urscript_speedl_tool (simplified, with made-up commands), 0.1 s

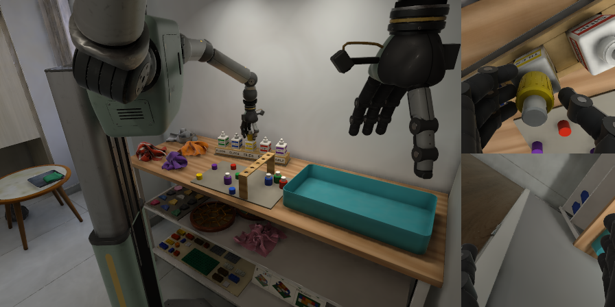R 227 159 371, 0 100 0, 0 0 100, 126, tips 0 -75 145, 23 74 147, 0 74 147, -23 74 147. L 87 537 1430, 0 100 -1, 51 -1 -86, 43, tips 0 31 145, 23 -29 146, 0 -30 147, -23 -29 147. Base. Camera 670, -2 41 91, 100 5 0

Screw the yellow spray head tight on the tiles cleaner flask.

right: speedl(in_tool([0.000, 0.000, 0.000, 0.00, 0.00, 0.00]), a=5)
right: rq_move(0)
right: set_thumb([0.000, 0.000, 0.000])
right: set_index([0.000, 0.000, 0.000])
right: set_middle([0.000, 0.000, 0.000])
right: set_ring([0.000, 0.000, 0.000])
left: speedl(in_tool([0.003, -0.006, 0.002, 0.00, 0.00, -0.61]), a=5)
left: rq_move(169)
left: set_thumb([0.000, 0.000, 0.000])
left: set_index([0.000, 0.000, 0.000])
left: set_middle([0.000, 0.000, 0.000])
left: set_ring([0.000, 0.000, 0.000])
set_base([0.000, 0.000, 0.00])
